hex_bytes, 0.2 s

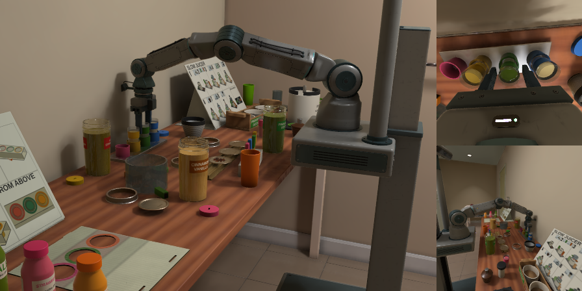R -261 494 1900, 0 100 1, 36 0 93, 56. Base. Camera 569, 1 28 96, 100 -3 0

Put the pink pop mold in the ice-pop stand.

8008057C68008008007CB800800800
